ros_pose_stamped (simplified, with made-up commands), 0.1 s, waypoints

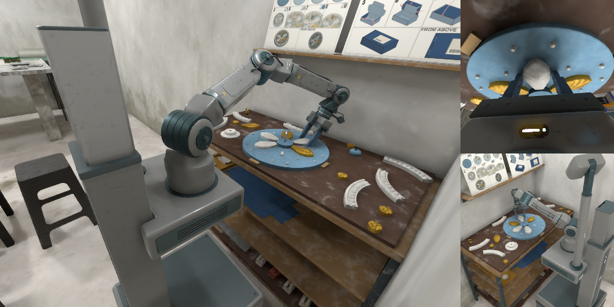R 617 -36 47, -38 21 -90, -47 -88 0, 62. Base. Camera -199 -502 458, 55 68 -49, 78 -62 2
pose: {position: {x: 0.6168, y: -0.0356, z: 0.0466}, orientation: {x: -0.945, y: 0.238, z: 0.217, w: 0.057}}
gripper: {position: 0.0619}
base: {forward: 0.0000, left: 0.0000, turn_left: 0.000}

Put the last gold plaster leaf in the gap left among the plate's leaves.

pose: {position: {x: 0.6155, y: -0.0337, z: 0.0581}, orientation: {x: -0.944, y: 0.243, z: 0.214, w: 0.058}}
base: {forward: -0.0003, left: 0.0000, turn_left: 0.000}
